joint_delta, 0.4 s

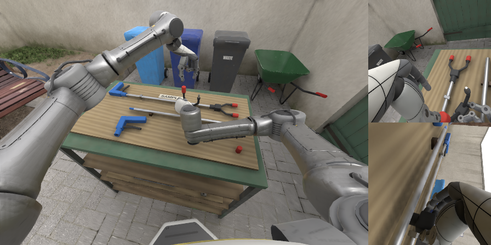R joints 58 40 -78 116 -4 -85 24, 672 -103 916, 65 -57 -50, 65 76 0, 33, tips 14 24 134, 26 73 136, 6 74 136, -11 47 60. L joints 86 22 -52 71 85 -76 4, 719 -101 1063, -13 1 -99, -46 88 7, 31, tips 13 -18 134, 16 -83 135, 7 -47 80, -11 -43 71. Torso joints 675. Base. Camera 137 -11 1373, 68 -8 -73, -12 -99 0

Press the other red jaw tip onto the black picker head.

R527555525565550494483485t506549477i496472489m499475489r500500500 L522504504491516490500499t500499500i500500500m500500500r500500499 T499 B500500500
